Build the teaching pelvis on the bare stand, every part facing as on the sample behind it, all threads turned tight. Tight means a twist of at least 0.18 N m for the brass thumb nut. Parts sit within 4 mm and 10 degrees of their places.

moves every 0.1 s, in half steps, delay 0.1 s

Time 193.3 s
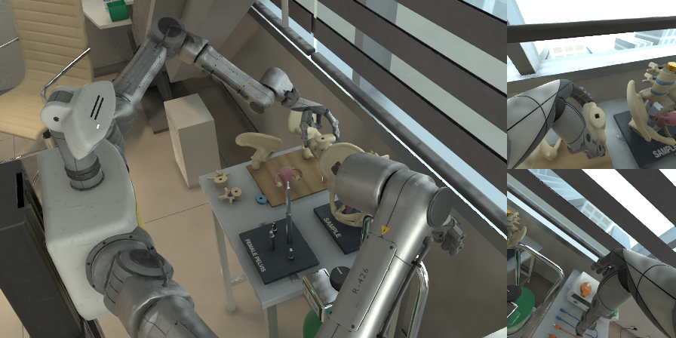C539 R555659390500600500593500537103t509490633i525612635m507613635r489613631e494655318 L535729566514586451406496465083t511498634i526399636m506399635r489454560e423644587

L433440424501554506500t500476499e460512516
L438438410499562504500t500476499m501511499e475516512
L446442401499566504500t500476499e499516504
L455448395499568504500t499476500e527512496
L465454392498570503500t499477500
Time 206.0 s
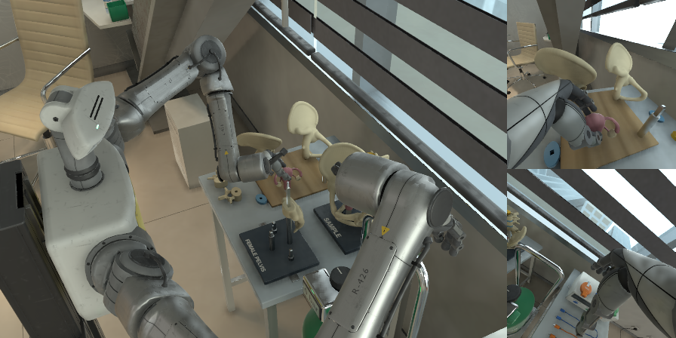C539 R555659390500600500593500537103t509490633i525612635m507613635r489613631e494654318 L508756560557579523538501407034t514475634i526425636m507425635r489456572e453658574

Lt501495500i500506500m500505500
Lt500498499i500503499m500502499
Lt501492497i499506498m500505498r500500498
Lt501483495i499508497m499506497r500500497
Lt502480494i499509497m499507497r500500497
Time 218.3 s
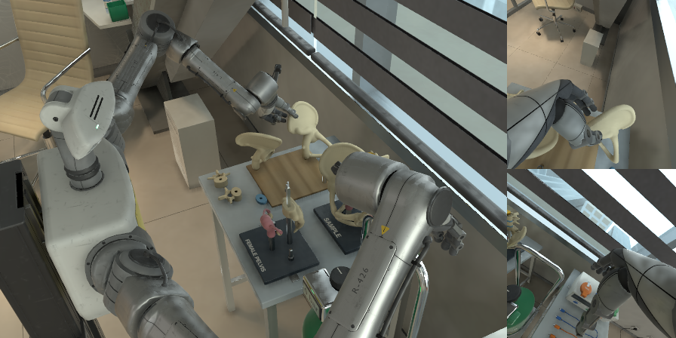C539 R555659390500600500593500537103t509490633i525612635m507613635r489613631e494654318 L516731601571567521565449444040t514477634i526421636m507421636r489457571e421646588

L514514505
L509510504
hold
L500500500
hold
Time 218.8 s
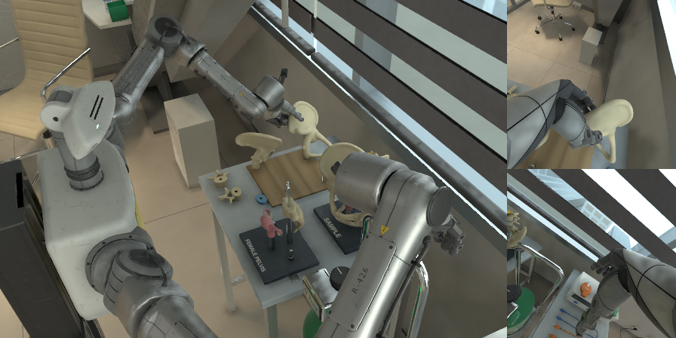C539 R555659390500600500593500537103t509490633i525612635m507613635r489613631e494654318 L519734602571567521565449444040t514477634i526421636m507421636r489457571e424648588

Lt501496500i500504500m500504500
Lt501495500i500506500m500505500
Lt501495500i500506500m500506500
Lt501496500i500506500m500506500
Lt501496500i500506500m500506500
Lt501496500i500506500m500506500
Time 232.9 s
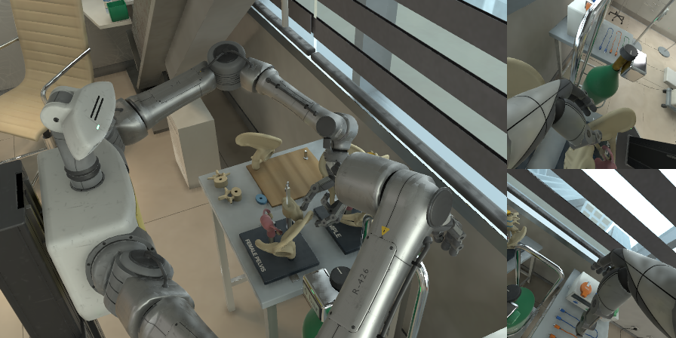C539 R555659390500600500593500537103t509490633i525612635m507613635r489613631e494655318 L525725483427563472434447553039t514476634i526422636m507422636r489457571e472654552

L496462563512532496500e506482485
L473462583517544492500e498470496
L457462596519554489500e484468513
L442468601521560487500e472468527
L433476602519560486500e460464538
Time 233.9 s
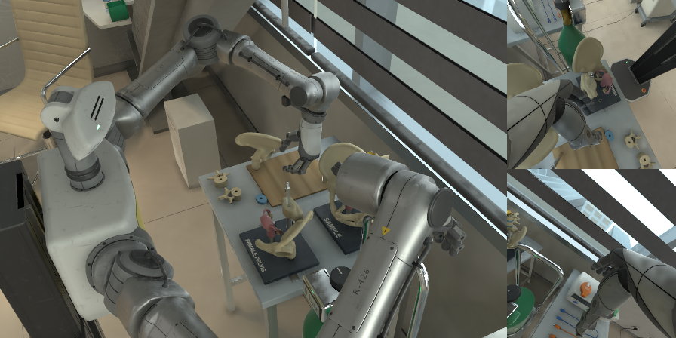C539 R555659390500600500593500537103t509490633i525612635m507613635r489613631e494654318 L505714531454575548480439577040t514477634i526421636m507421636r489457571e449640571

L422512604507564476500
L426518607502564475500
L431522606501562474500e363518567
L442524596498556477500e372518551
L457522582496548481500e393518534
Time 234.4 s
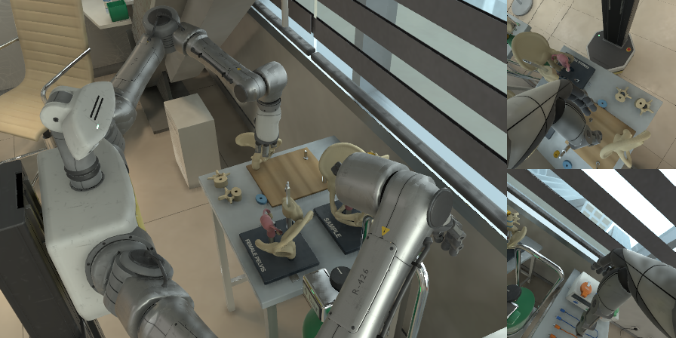C539 R555659390500600500593500537103t509490633i525612635m507613635r489613631e494655318 L489719558505578562509438577040t514477634i526421636m507421636r489457571e416642588

L472518559496534488500
L485510536498520492500
L493504517499510497500
L497500505
L497500501500500500500
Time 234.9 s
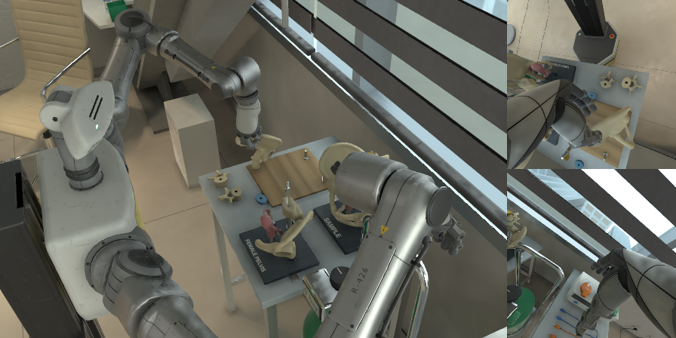C539 R555659390500600500593500537103t509490633i525612635m507613635r489613631e494655318 L485722569525578557522438575040t514477634i526421636m507421636r489457571e404644591

hold
hold
hold
L503510507
L507522514
L508528520
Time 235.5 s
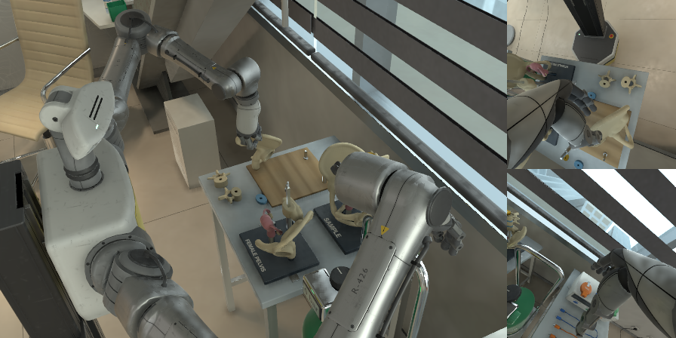C539 R554659390500600500593500537103t509490633i525612635m507613635r489613631e494655318 L486723570525578557521438576040t514477634i526421636m507421636r489457571e404644592

L508528520
L505526521
L505524518
L503518514
L503512509
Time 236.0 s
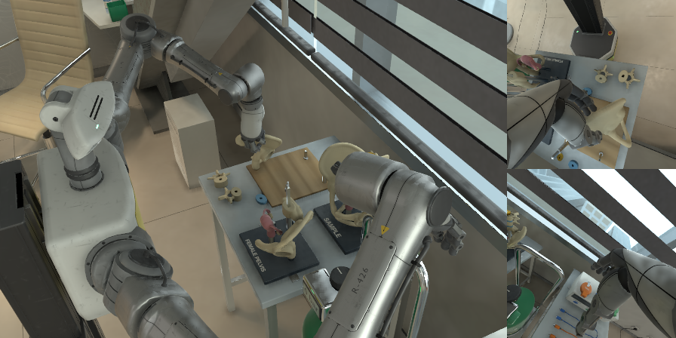C539 R555659390500600500593500537103t509490633i525612635m507613635r489613631e494655318 L488731575525578557521438576040t514477634i526421636m507421636r489457571e407648592

L501506506
hold
hold
Lt500499500i500502500m500503500
Lt501495500i500505500m500506500
Li500505500m500506500
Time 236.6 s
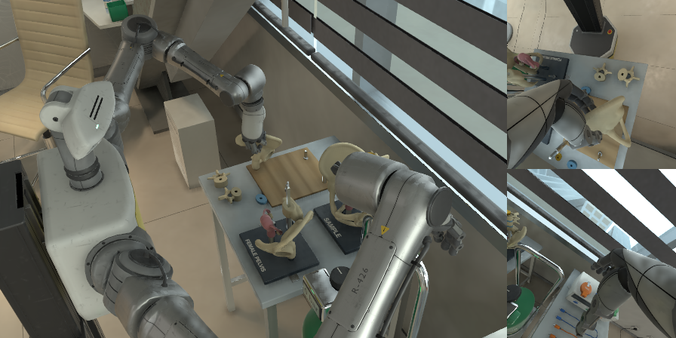C539 R555659390500600500593500537103t509490633i525612635m507613635r489613631e494655318 L489732576525578557521438576038t514476634i526423636m507423636r489457571e407649592

Li500505500m500506500
Lt500497501i500505500m500506500
Lt500497501i500505500m500506500
Lt501496500i500506500m500506500
Lt501494500i500506500m500506500
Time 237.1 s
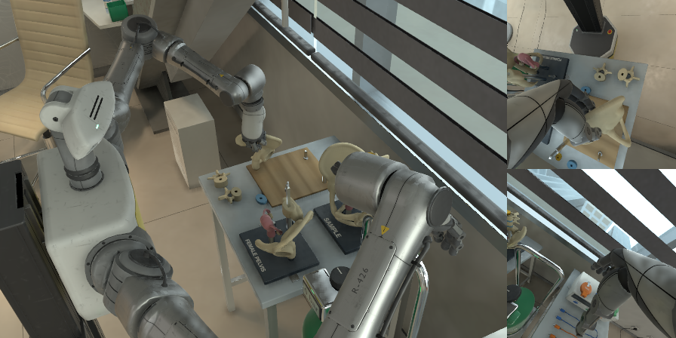C539 R555659390500600500593500537103t509490633i525612635m507613635r489613631e494655318 L489732576525578557521438576022t515470635i526431636m507433636r489457571e407649592

Lt501494500i500506500m500506500
Lt501495500i500506500m500507499
Lt501494500i500506500m500507499
Lt501494500i500506500m500501500
Lt501495499i499503499m499503499
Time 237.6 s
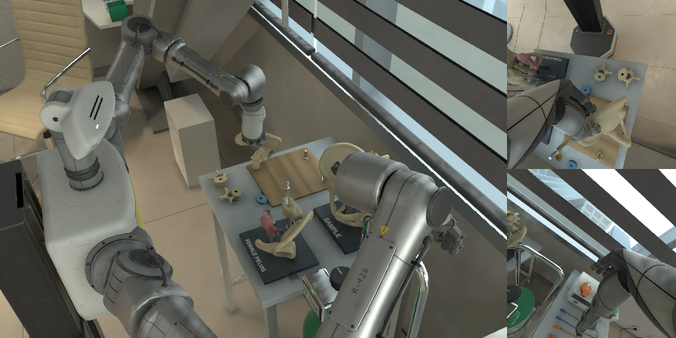C539 R555659390500600500593500537103t509490633i525612635m507613635r489613631e494655318 L488732576525578557521438576007t516464635i526440636m507441636r489457571e407649592

Lt501487495i498506497m499507496r500499498
Lt502479492i497510495m499512494r500500497
Lt502477491i498512495m499512494r500500497
Lt502478491i498512495r500500497
Lt502478491r500500497
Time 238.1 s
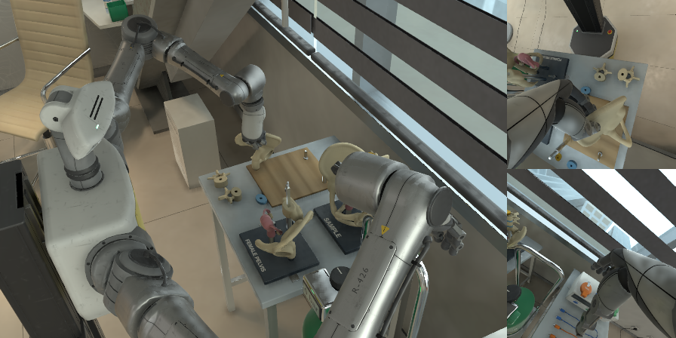C539 R555659390500600500593500537103t509490633i525612635m507613635r489613631e494655318 L489732576525578557521438576005t517462634i526441635m507442636r489456568e407649592

Lt502478491r500500497
Lt502478491m499511494r500500497
Lt502478491r500499497
Lt502478491r500499497
Lt502477492i497511496
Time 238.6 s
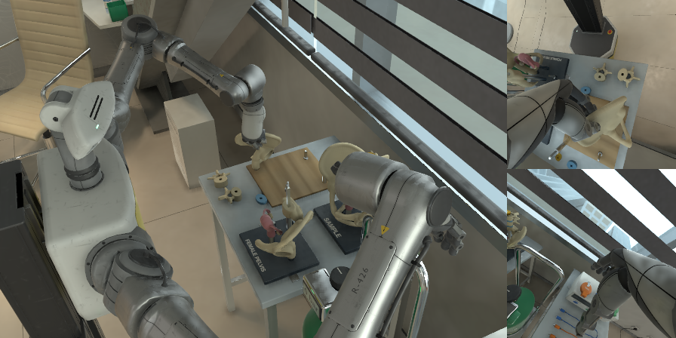C539 R555659390500600500593500537103t509490633i525612635m507613635r489613631e494655318 L489732576525578557521438576004t517462634i526441635m506442635r489456563e407649592

L498496499t502477492r500499498
Lt502477492
Lt501478491r499498499
Lt501478491
Lt501478491
Lt501478491
L500490500t501478491
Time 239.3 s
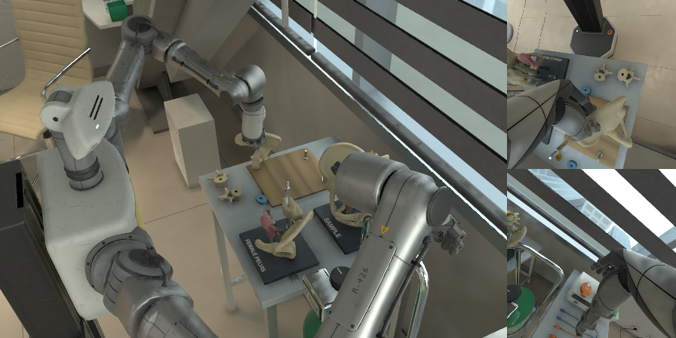C539 R555659390500600500593500537103t509490633i525612635m507613635r489613631e494655318 L489732576525578557521438576005t517462634i525441636m506442635r488453560e407649592

L498478499t501478492
L497464501t501478492
L498456499t501478492
L498458499500498500500t501478492
L498468499500496500500t500478491
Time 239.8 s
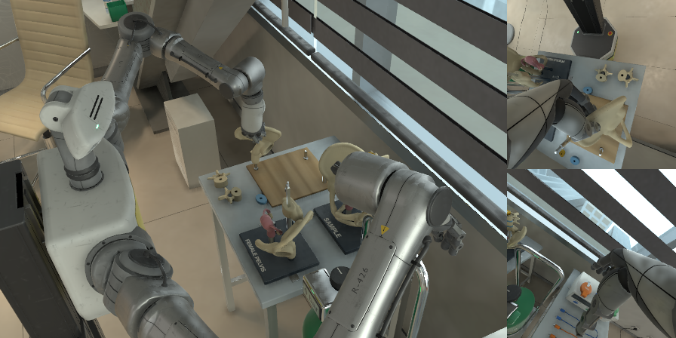C539 R554659390500600500593500537103t509490633i525612635m507613635r489613631e494655318 L489724576525578557521438576004t517462634i525441636m506442635r488453560e405646592

L498478496500492500500t500478492
L497490493500486500500t500478492
L498494492500480500500t500478492i498512495m500510495e515492496
L500496490500478500500t500478492
L501494488501474498500t500478492
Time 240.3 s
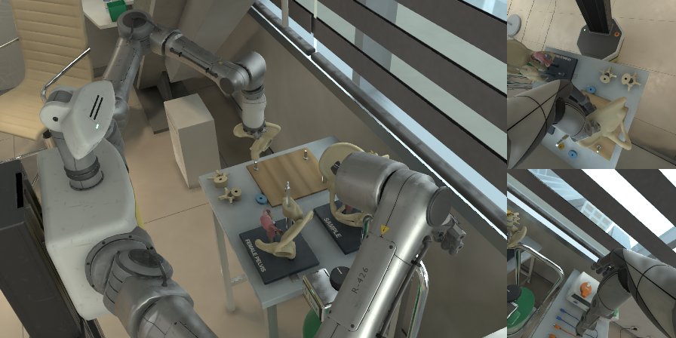C539 R555659390500600500593500537103t509490633i525612635m507613635r489613631e494655318 L489721575518579559512439578004t517462634i526441636m507442635r488453560e406645591

L500494486502468501500t500478492
L501492481502460501500t500478491i497511495
L501492477500450500500t500478491
L501492474500442500500t500478492
L502492472500436500500t500478492e531490490
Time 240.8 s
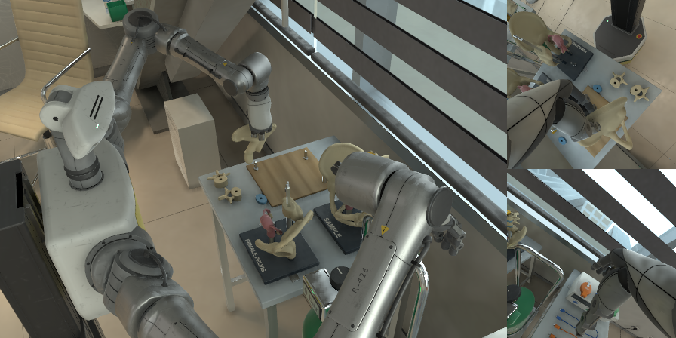C539 R555659390500600500593500537103t509490633i525612635m507613635r489613631e494654318 L488720569493578562481438576004t517462634i526441635m507442635r488453560e412643590

L503490471500434500500t500478492
L502490468500434500500t500478492
L502490468501434498500t499478492
L501492467501434498500t499478492
L502492465498434499500t499478492
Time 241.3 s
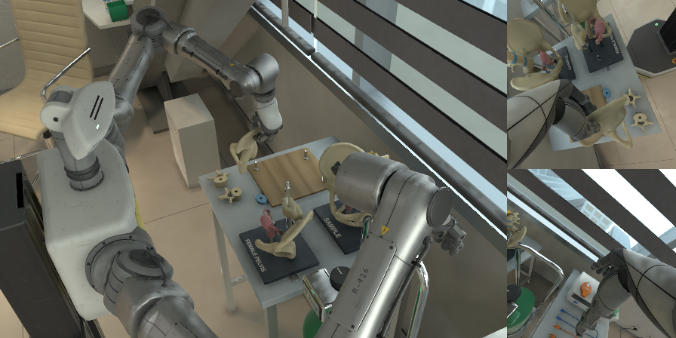C539 R555659390500600500593500537103t509490633i525612635m507613635r489613631e494655318 L488718561460578548442438552004t516462634i526441635m507442635r488453560e418641588

L502492461498434499500t499478492e525488488
L504492459500432500500t499478492
L504492455500432500500t499478492
L505494453498434499500t499478492
L505494453499434497500t499478491
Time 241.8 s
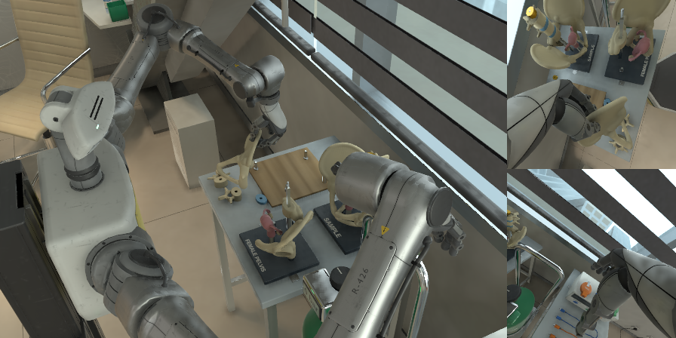C539 R555659390500600500593500537103t509490633i525612635m507613635r489613631e494655318 L489717548440579516422439511004t516462634i526441635m507442635r488453560e423639585

L505494457501432498500t499478491e521488487
L505494457500432500500t499478492e518484488
L505494460498434499500t499478492
L506496463498434499500t499478492
L505496467498434499500t499478492
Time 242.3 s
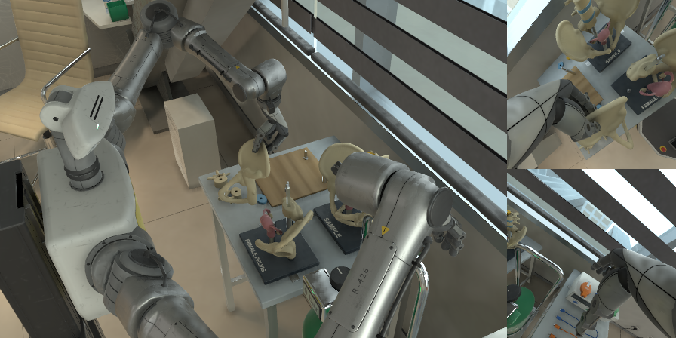C539 R555659390500600500593500537103t509490633i525612635m507613635r489613631e494654318 L491716536442579480428439465004t516462634i526441635m507442635r488453560e427636583

L504496469498432499500t499478492
L503496471498432499500t499478492e508488491
L503498471500434500500t499478491e509486490
L502498472500436500500t499478491e508488491
L502496475498440499500t499478492e507494493
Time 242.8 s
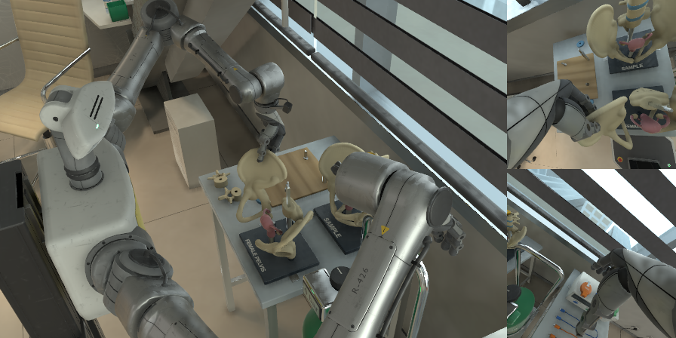C539 R555659390500600500593500537103t509490633i525612635m507613635r489613631e494654318 L493716528461579453456439434004t517462634i526441635m507442635r488453560e427633581

L501500481498454499500t499478492e506494494
L500510490500474500500t499478492
L499512497500490500500t499478492
Lt499478492i498510496
Lt498478491
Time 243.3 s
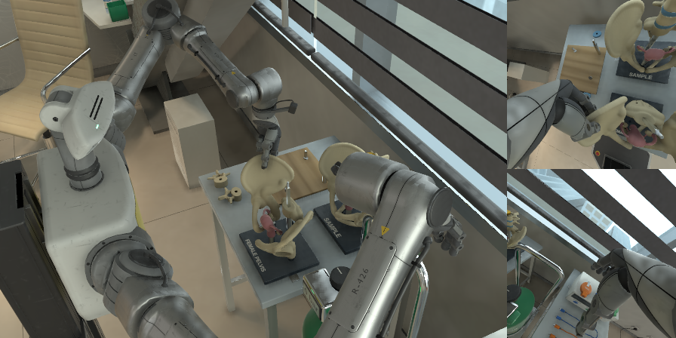C539 R555659390500600500593500537103t509490633i525612635m507613635r489613631e494654318 L494718524476579444476439424004t517462634i526441635m507442635r488453560e429632580

Lt498478491
Lt498478492
Lt498478492
L497498501500498500500t498478492
Lt498478492
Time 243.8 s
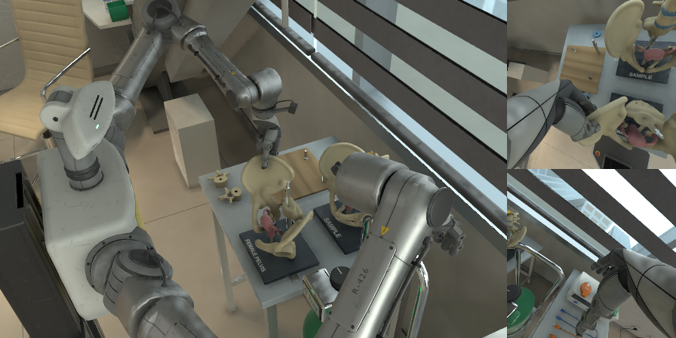C539 R555659390500600500593500537103t509490633i525612635m507613635r489613631e494654318 L494717524476579444476439424004t517462634i526441635m507442635r488453560e429632580

Lt498478492
Lt498478492
L496500502500500500500t498478491
L495502504501496503500t498478491
L493504503501496506500t498478492
Lt498478492
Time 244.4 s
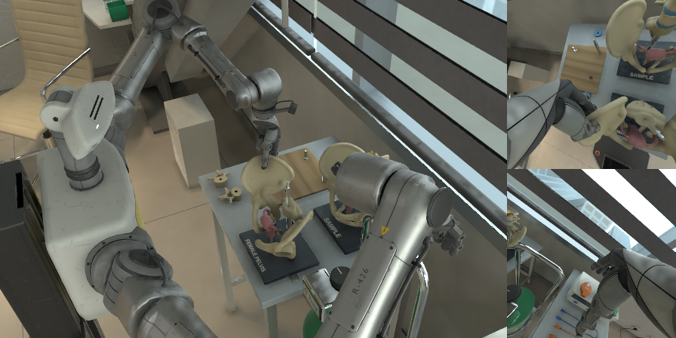C539 R555659390500600500593500537103t509490633i525612635m507613635r489613631e494654318 L494718524476579444478440423004t517462634i526441635m507442635r488453560e429632580

L497502501t498478492
L499506502t498478492
L498510503t498478492
L496512502t498478491
L497512501t498478491
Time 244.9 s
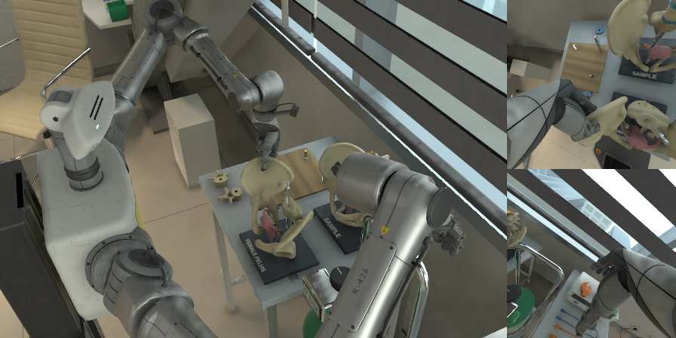C539 R555659390500600500593500537103t509490633i525612635m507613635r489613631e494654318 L494720524475579444479440423004t516462634i526441635m507442635r488453560e430633580

L497512501t498478492
L497508501t498478492
L497504501t498478492
Lt498478492
Lt498478492
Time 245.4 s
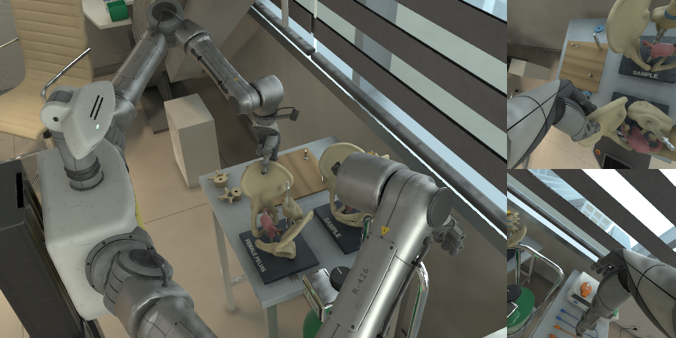C539 R555659390500600500593500537103t509490633i525612635m507613635r489613631e494654318 L494723524475579444479439423004t517462634i526441635m507442635r488453560e431635580

Lt498478492
Lt498478492
Lt498478491
Lt498478491
Lt498478492
L496498502t498478492i497511496
Lt498478492
Lt498478492
Lt498478491
Lt498478491
L499500502t498478491
L499506502t498478492
L497514501t498478492
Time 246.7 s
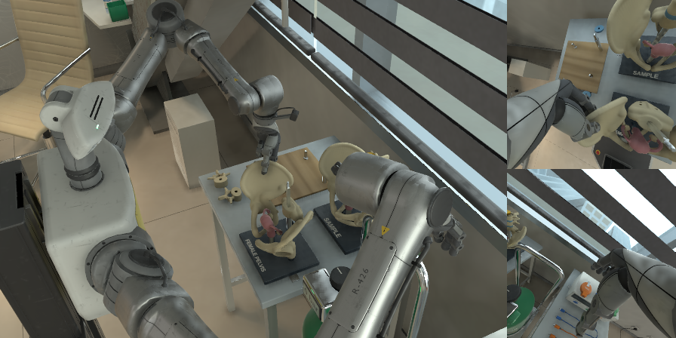C539 R555659390500600500593500537103t509490633i525612635m507613635r489613631e494654318 L494723524475579444479440423004t517462634i526441635m507442635r488453560e431635580

L496518502t497478492
L497518501t497478491
L497516501t497478491
L497512501t497478491
L497506501t497478492
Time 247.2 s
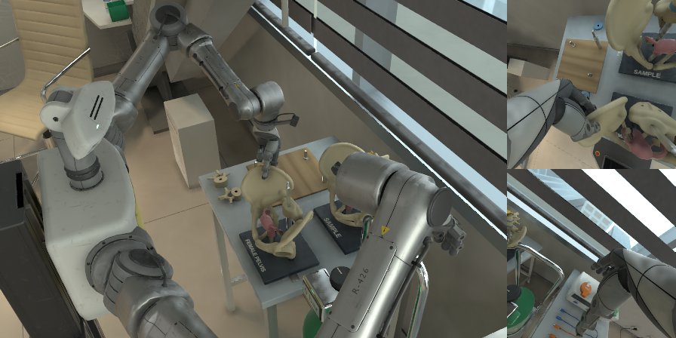C539 R555659390500600500593500537103t509490633i525612635m507613635r489613631e494654318 L494728524475579444479439423004t517462634i526441635m507442635r488453560e432637581

L497502501t497478492
Lt497478492
Lt497478491
Lt497478491
Lt497478491
Lt498483494i498508496m499508496
Lt499494499i499503499m500503499
Lt500501500i500499500m500499500
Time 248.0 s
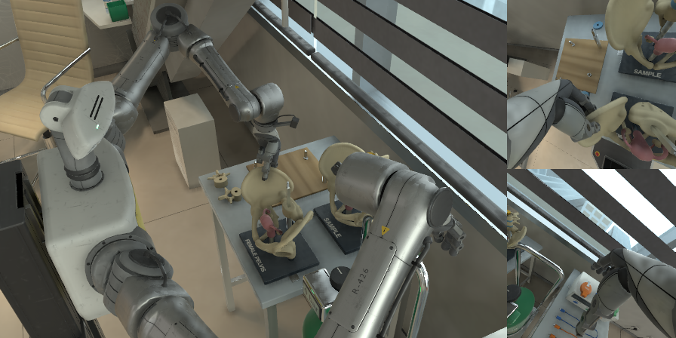C539 R555659390500600500593500537103t509490633i525612635m507613635r489613631e494654318 L494728524475579444479440423005t517462634i526441635m507442635r488453560e432638581

hold
Li500499500
Lt500500499i500499500m500499500
Lt500502500i500497500m500497500
Lt499506500i500492500m500491499r500501503
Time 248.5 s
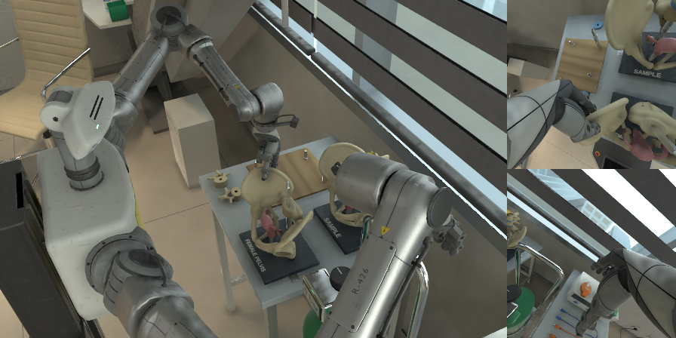C539 R555659390500600500593500537103t509490633i525612635m507613635r489613631e494654318 L494728524475579444479439423009t516464634i526439636m507439636r488453560e432638581

Lt498509500i500490500m500489499r501503506
Lt498510500i500489500m500488500r501503507
Lt499507500i500492500m500492500r500502507
Li500495500
Lt500500501r500500503
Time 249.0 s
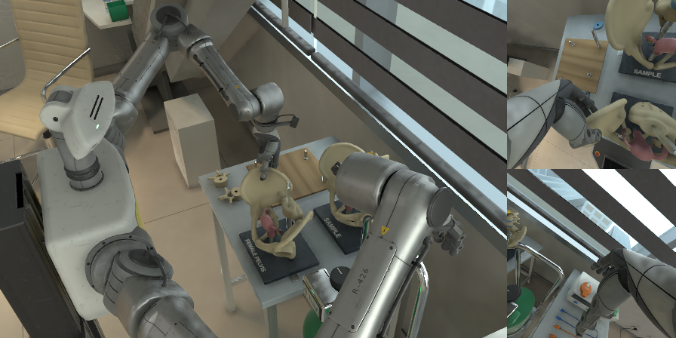C539 R555659390500600500593500537103t509490633i525612635m507613635r489613631e494654318 L494728524475579444479439423035t514476634i526425636m507424635r489457569e432638581

Lt500499500
hold
hold
L501482513
L506464526t500502500i500498500m500498500
L511452534t499505500i500495500m500495500
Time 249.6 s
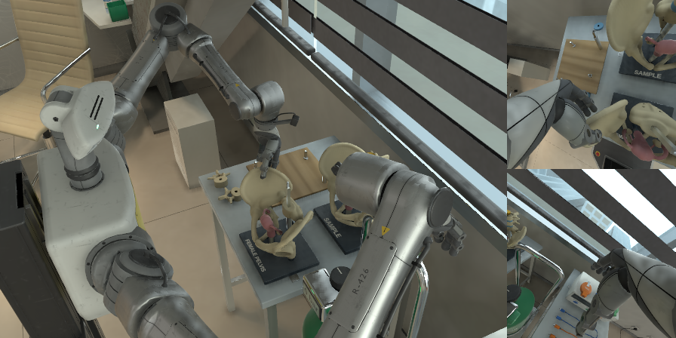C539 R555659390500600500593500537103t509490633i525612635m507613635r489613631e494654318 L495725527475579444479439423037t514475634i526423636m507423635r489457571e431637581

L511454541501500498500
L504478565502504497500
L497506590503506495500e463510519
L500528607503508492500e464520521
L513536613505510489500
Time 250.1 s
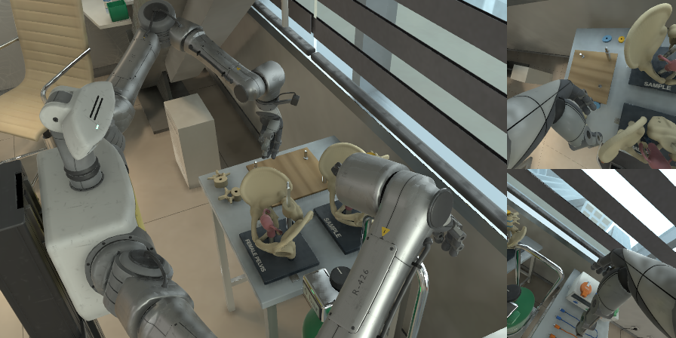C539 R555659390500600500593500537103t509490633i525612635m507613635r489613631e494654318 L496721542476581446476441423045t514480634i526419636m507419635r489457571e424636584

L526542612506510487500
L538546605508512488500
L550550597509512487500
L562552590510514482500
L570552581511516481500e541540496
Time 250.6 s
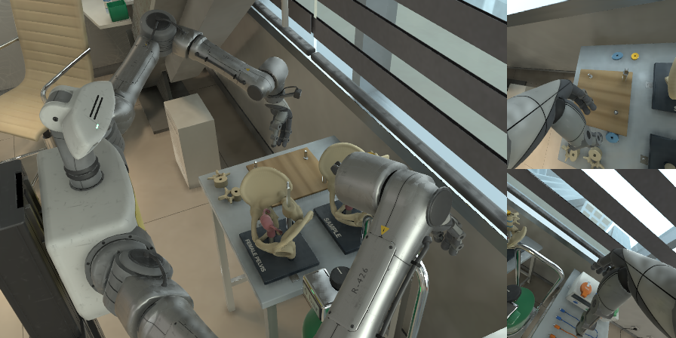C539 R555659390500600500593500537103t509490633i525612635m507613635r489613631e494654318 L506733569478585452462448424045t514480634i526419636m507419635r489457571e422644588

L579554573513516480500e553540490
L586556558517518478500
L594558547520518477500
L599558533523520477500
L605558520526522476500
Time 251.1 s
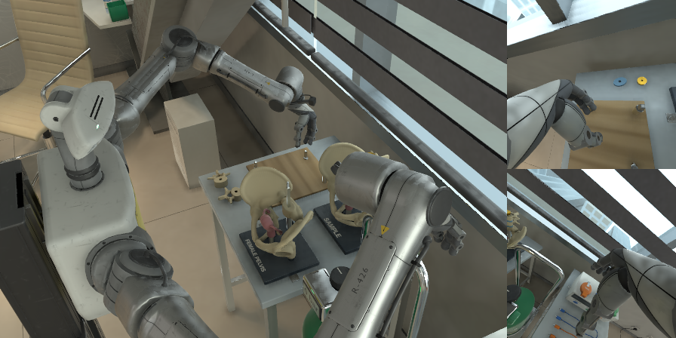C539 R555659390500600500593500537103t509490633i525612635m507613635r489613631e494654318 L531749587487594469441467426046t514480634i526418636m507418635r489457571e437659584

L608558505530524477500e577566461
L607556492532524478500e577566453
L598550480532524481500e575566449
L586544473528524483500e562562450
L563532475522518486500
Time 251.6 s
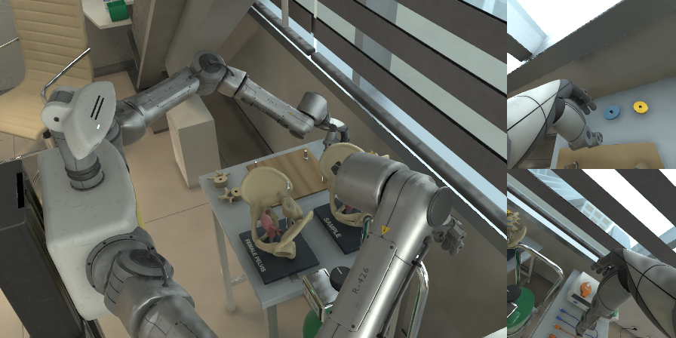C539 R555659390500600500593500537103t509490633i525612635m507613635r489613631e494654318 L556763587498600495423495436046t514480634i526418636m507418635r489457571e455674574

L541520479514512490500
L518508488
L504502493502502497500
hold
hold
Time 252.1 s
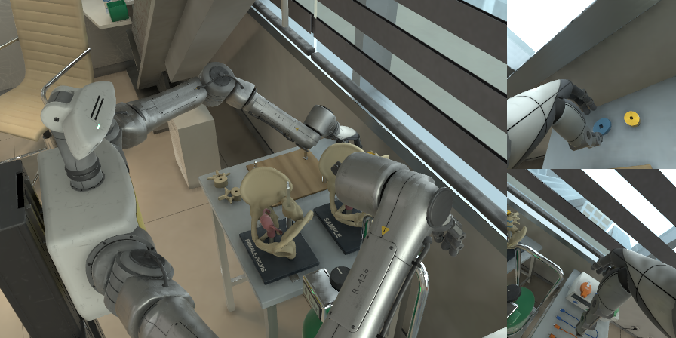C539 R555659390500600500593500537103t509490633i525612635m507613635r489613631e494654318 L562766585502600502419503441046t514480634i526418636m507418635r489457571e458678570

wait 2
L497512498
L497524498
L497530498
L497526501
L496522499
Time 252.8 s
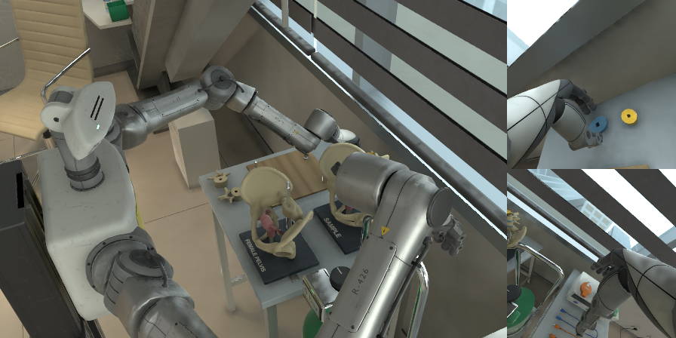C539 R555659390500600500593500537103t509490633i525612635m507613635r489613631e494655318 L562771585502600501420503441046t514480634i526418636m507418635r489457571e459683569

L497514501
L497508501
hold
hold
Lt500497500i500502500m499501500
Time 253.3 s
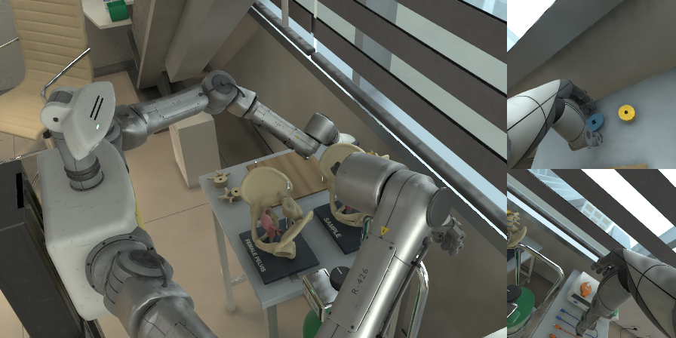C539 R554659390500600500593500537103t509490633i525612635m507613635r489613631e494655318 L562773585502600501420503441046t514480634i526418636m507418635r489457571e459684569

Lt501494500i500506500m499505500
Lt502490500i500509500m500508500
Lt502488500i500510500m500510500
Lt502490500i500506500m500504500
Lt500501500i500501500
Lt500494498i499503499m500502499r500500499
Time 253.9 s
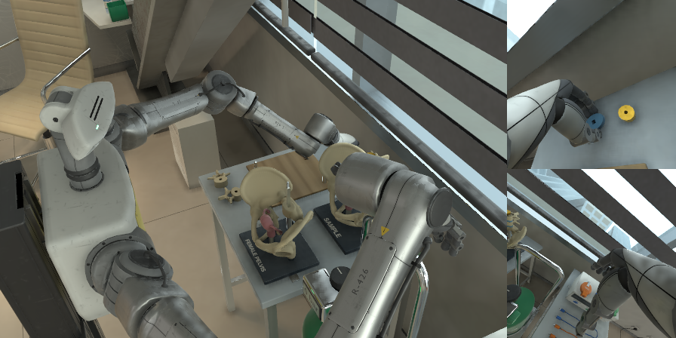C539 R555659390500600500593500537103t509490633i525612635m507613635r489613631e494655318 L562773585502600501419503441031t514474635i526428636m507427635r489457571e459684569

Lt501488497i499507498m500505498r500500497
Lt502483496i499509498m500507498
Lt501483496i499508498r500500497
Lt501483496i499508498r500500497
Lt501483496m500506498r500500497
Lt501483496r500500497
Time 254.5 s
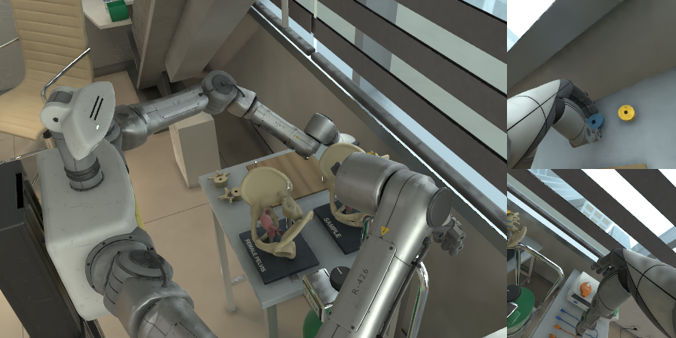C539 R555659390500600500593500537103t509490633i525612635m507613635r489613631e494655318 L562773584502600501419503441028t515473634i526429636m507428635r489457566e459684569

L497500501t501483496i498508498r500499497
L497488501t501483496r500499497
L494472501t501484496
L484452509501512498500t501484496m499507498r500499498
L469438518501526498500t501484496e466446535
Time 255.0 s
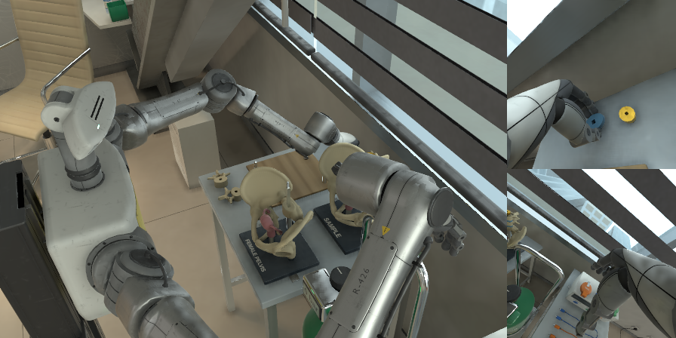C539 R555659390500600500593500537103t509490633i525612635m507613635r489613631e494655318 L562770585503600501419503441028t515473634i526429636m507428635r489456562e457681571

L451418520503542499500t501484496r500499499
L436402512503554499500t501484496r500498499
L427396497503560499500t501484496
L424394480502562501500t501484496e432388526
L425400461503560502500t501484496e444382508
